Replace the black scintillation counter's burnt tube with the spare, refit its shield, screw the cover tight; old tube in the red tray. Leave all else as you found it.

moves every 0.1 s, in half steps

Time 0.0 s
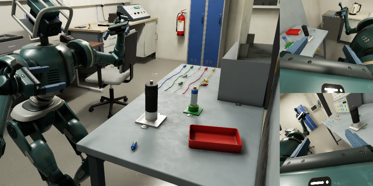C523 R426568454570508571567529431110e362631437 L469552571487524404404523519110e462605656

hold
R500496500 L500496500
R500486500e500486500 L500486500e500486500
R500470500e499470502 L500470500e500472500
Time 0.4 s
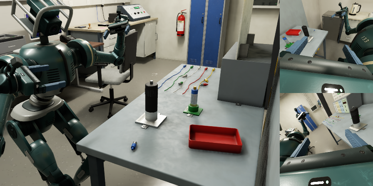C523 R427565454570508571567529431110e362630437 L469550571487524404404523519110e462604656

R500458500e500458500 L500458500e500458500
R500450500e502450494 L500448500e501448503
R500450500e502452494 L500448500e501448503
R500454500e501456498 L500456500e499454502
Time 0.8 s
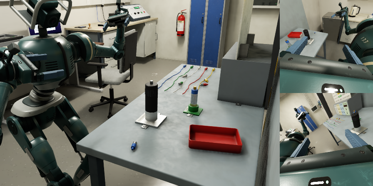C523 R426555454570508571567529431110e362620436 L469539571487524404404523519110e462593657

R500458500e500458500 L500460500e500460500
R500460500e499460502 L500460500e500462500
R500458500e500458500 L500458500e500458500
R500460500e499460502 L500460500e500460500
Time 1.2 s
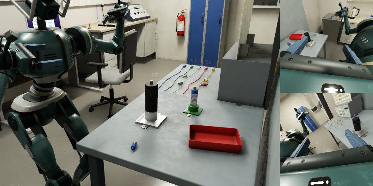C523 R426546454570508571567529431110e362611436 L469530571487524404404523519110e462584657

R500458500e500458500 L500458500e500458500
R500458500e500458500 L500458500e500460500
R500460500e499460502 L500460500e500460500
R500468500e498466506 L500468500e500470496
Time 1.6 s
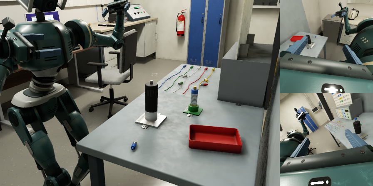C523 R426537454570508571567529431110e362602436 L469522571487524404404523519110e462575657

R500480500e497478507 L500480500e500484496
hold
R500500500 L500500500
hold
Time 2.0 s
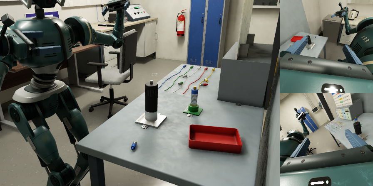C523 R426536454570508571567529431110e361599437 L469520571487524404404523519110e462574656

hold
hold
B507500501
B521500503
B537499505
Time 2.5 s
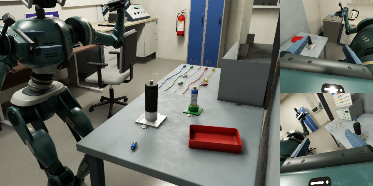C523 R429535453570508571567529432110e365599435 L471520571487524404404523518110e464574654

B549499507
B556499508
B558500508
B555500507
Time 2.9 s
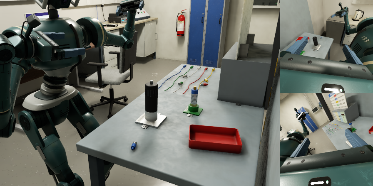C523 R451536443568508573568529433110e387599423 L491520561489524404404523516110e481574645

B545500506
B532499505
B515499503
hold
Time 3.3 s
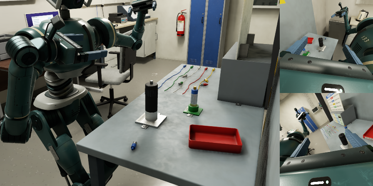C523 R466536436567508574569530434110e401599416 L504520554491525404404523515110e493573639

hold
hold
hold
hold
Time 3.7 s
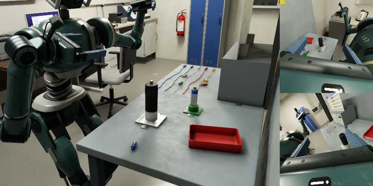C523 R465536436567508574569529434110e401599416 L503520555491524403404523515110e492573639

hold
R504504500499504502500 L500508496501504498500
R512512498498508506495 L499518491500510496500
R522522498494514510500 L499534482500518494500
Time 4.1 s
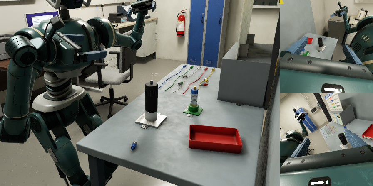C523 R466537436569510572567530432105e400599416 L503522554488525404405524518110e492574639

R531528497490520513496 L498548473501526492495
R538536496489524517500 L498560462503532488500
R539540494488526519496 L498566456504534484495
R538540492488528519500 L500566452509532484500
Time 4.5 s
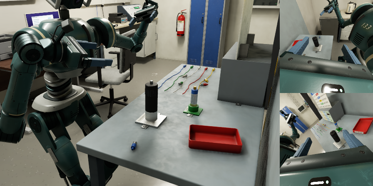C523 R473544435578523559551531420097e396598415 L503534547470528409413531538103e494577637

R533538492488528519495 L501562449510530485500e516442509
R527534491491524518500 L503556449512526486500e526444500
R521530491491520516500 L504548452514520486500e548484467
R519528490492520514496 L504542452514516486496e560516442
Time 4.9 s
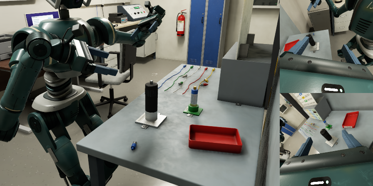C523 R480552433583538542532531410092e392594412 L503546536457540419426536557103e500569635

R520528487491522516500 L507544440519516484500e571520421
R519532484489526517496 L507548429525514482500e574514402
R519534480488528519500 L508546421530512480500e573502394
R518532477487528521495 L509542419530508478500
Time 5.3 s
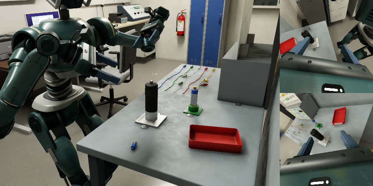C523 R484558430583551523511526404084e391589409 L504556522454558432438534571099e515572615

R512528475487528521500 L512536421530504478500
R508528475488528519496 L512528423532502479497
R500528478488528519500 L511524425532498479500
R493528484488528519496 L513520425532496480500
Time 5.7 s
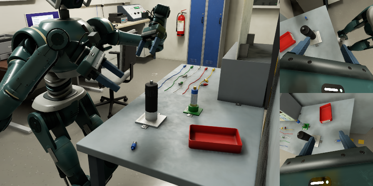C523 R486565425577564501487518402075e392582406 L506562505464579450444525579096e525566592

R485526490487528521500 L512518427530496480500
R481526493489528522496 L512516427530496478500
R478524496490526520500 L512514427530494478500e503432406
R477522499491522516500e519486495 L512514427532494480497e495418412
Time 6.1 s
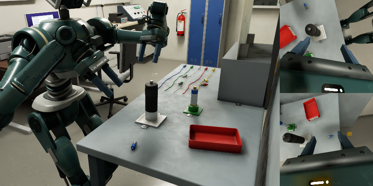C523 R482570423565574481466506406067e396578404 L509566489478593469445515582096e527554570

R483514500493516512500e507480494 L514514428532496480500e480414415
R487508499494510509500e500478494 L512516427530496480500e473422407
R494506500 L510526431528498479500e464438408
R498502499499502502500 L511538435527502481497e458460412
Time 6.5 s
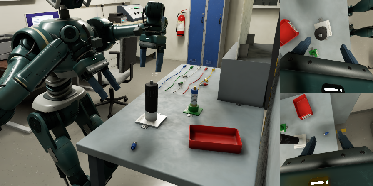C523 R479572423558577472457500410067e397575403 L511570474494599491444504583093e522538551

R500500500 L508554454518508488500
L503572475509514495500
L501580492501516498500
L500576500498516499500
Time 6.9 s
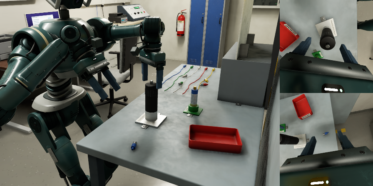C523 R479572423558577472457500410067e398575403 L512583468500600500451500587090e518541541

L500560500499514502500
L498542499499510502500
L498522499
hold
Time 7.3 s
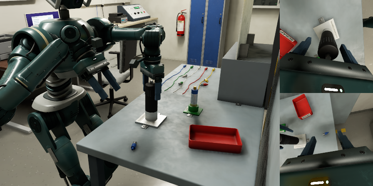C523 R479572423558577472457500410067e398575403 L512593468500600500458500591090e519546542

hold
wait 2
L501506503500500500484
L502514505500500500470
L501518507
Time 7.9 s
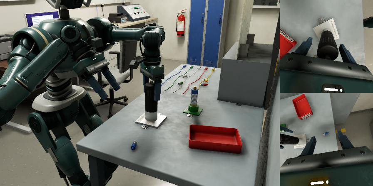C523 R479572423558577472457500410067e398575403 L512595468500600500458500591080e519547543

L500516504
L499510502
hold
hold
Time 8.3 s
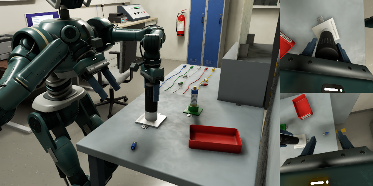C523 R479572423558577472457500410067e398575403 L512597469500600500458500591060e520548544

L500500500500500500476
hold
hold
hold
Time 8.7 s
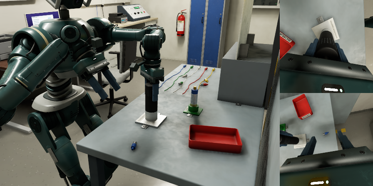C523 R479572423558577472457500410067e398575403 L512597469500600500458500591050e520548544

L500500500500494500500
L500500500500458500500
L502500501500418500500
L502500501502396501500
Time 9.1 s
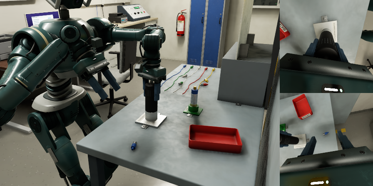C523 R479572423558577472457500410067e398575403 L512597469500600499427500569050e520548544

L502500501502394501500
L502500501502394501500
L502500501502394501500
L502500501502394501500
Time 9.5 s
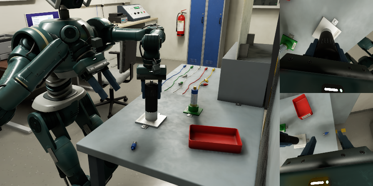C523 R479572423558577472457500410067e398575403 L512597469500600499400500498050e520547544

L502500501502394501500
L502500501502394501500
L502500501502394501500
L502500501502396501500
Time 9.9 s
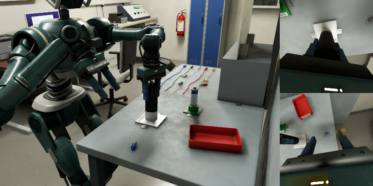C523 R479572423558577472457500410067e398575403 L512597469500600499429500429050e520547544

L502500501502396501500
L502500501502394501500
L502498501502394501500
L502498501502394501500
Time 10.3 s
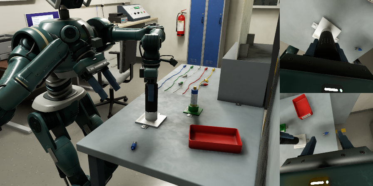C523 R479572423558577472457500410067e398575403 L512597469500600499498500400050e520546544

L502496501502396501500
L502494501502396501500
L502494501500394500500
L502492501500394500500
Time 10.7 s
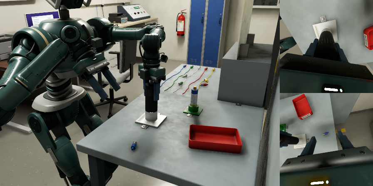C523 R479572423558577472457500410067e398575403 L512597469500600500568500426050e520546544

L502490501500402500500
L502490501500438500500
L502490501500476500500
hold
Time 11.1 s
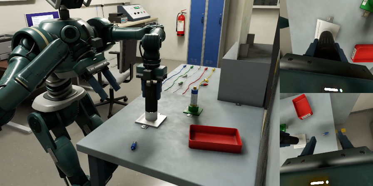C523 R479572423558577472457500410067e398575403 L512596469500600500590500456050e520545544

hold
L502490501500500500510
L502490501500500500508
hold
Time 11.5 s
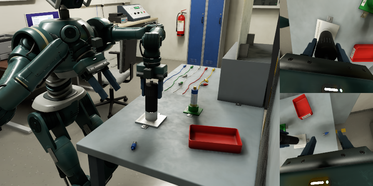C523 R479572423558577472457500410067e398575403 L513595469500600500590499457058e520545544

hold
L498502499502508501500
L498502499499546502500
L500502500499586502500
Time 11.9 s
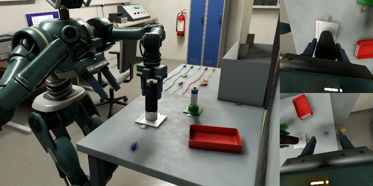C523 R479572423558577472457500410067e398575403 L512595469500600500579500438058e519545544

L502500501500606500500
L500500500500608500500
L498500499500610500500
L500500500500610500500
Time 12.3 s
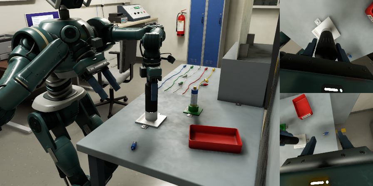C523 R479572423558577472457500410067e398575403 L512595469500600500511500401058e519546544

L500500500500610500500
L500502500500610500500
L500502500500610500500
L500500500499608502500
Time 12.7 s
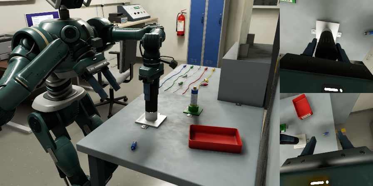C523 R479572423558577472457500410067e398575403 L512596469500600500436500423058e519546543

L500500500499610502500
L500500500499610502500
L500500500498610499500
L500500500498608499500
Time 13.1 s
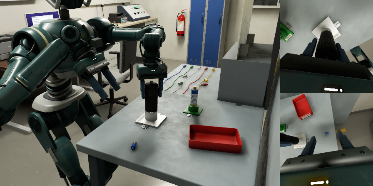C523 R479572423558577472457500410067e398575403 L512596469500600500400500492058e520547544

L500502500500610500500
L500502500500610500500
L500500500500610500500
L500500500500610500500
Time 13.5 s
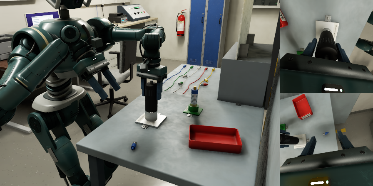C523 R479572423558577472457500410067e398575403 L512596469500600500425500566058e520547544

L500500500500610500500
L500502500499610502500
L500502500500610500500
L500500500500608500500
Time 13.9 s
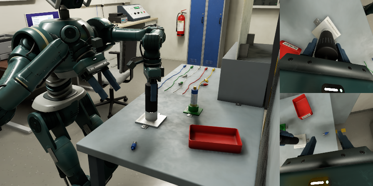C523 R479572423558577472457500410067e398575403 L512596469500600499494501600058e520548544

L500500500500610500500
L500500500500610500500
L500502500500608500500
L500500500500602500500
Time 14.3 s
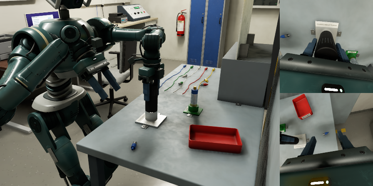C523 R479572423558577472457500410067e398575403 L512596469500600500567500574058e520548544

L501500498500566500500
hold
L500500500500504500500
L500500500500500500479
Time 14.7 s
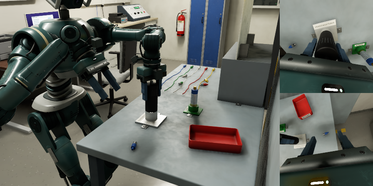C523 R479572423558577472457500410067e398575403 L512596469500600500581500559058e520548544

hold
L500500500
hold
L502500501500492500500
